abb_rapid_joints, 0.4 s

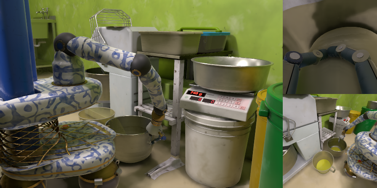R joints 58 98 40 81 -58 30 -141, 470 -118 135, 7 35 -93, -78 61 17, 3, tips 0 -10 142, 10 -3 142, -5 5 146. Torso joints 136. Camera -414 -1027 769, 64 72 -26, 75 -66 1
MoveAbsJ [58.0,98.1,39.8,80.6,-58.0,30.5,-141.0], vmax, fine, tool0;
g_MoveTo 2.9;
Set_thumb [0.0,-10.5,142.5];
Set_index [10.2,-2.5,142.1];
Set_middle [-4.9,5.4,146.3];
Set_torso [135.8];

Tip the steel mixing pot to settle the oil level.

MoveAbsJ [57.9,97.3,39.8,81.4,-58.3,30.6,-141.1], vmax, fine, tool0;
g_MoveTo 19.6;
Set_thumb [0.0,-21.7,144.6];
Set_index [19.6,5.7,144.2];
Set_middle [-18.0,11.2,146.4];
